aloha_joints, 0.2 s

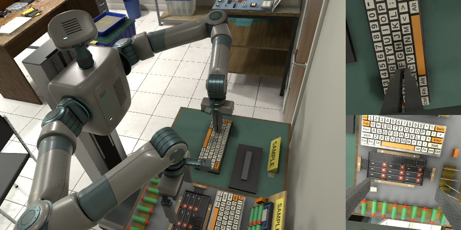R joints 107 55 -88 108 -76 102 52, 548 -324 217, 0 0 -100, 4 -100 0, 128. L joints 101 32 -107 114 94 -77 -8, 536 123 44, 1 1 -100, -100 -4 -1, 5. Torso joints 601. Base. Camera 768 -665 972, -35 62 -70, 92 38 -13
[1.759, 0.558, -1.859, 1.989, 1.633, -1.341, -0.132, 0.04, 1.872, 0.958, -1.540, 1.878, -1.319, 1.779, 0.908, 1.00, 0.601, 0.000, 0.000, 0.000]

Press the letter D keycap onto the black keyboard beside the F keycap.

[1.734, 0.556, -1.872, 1.981, 1.615, -1.323, -0.135, 0.06, 1.872, 0.953, -1.541, 1.867, -1.318, 1.782, 0.904, 1.00, 0.599, 0.000, 0.000, 0.000]
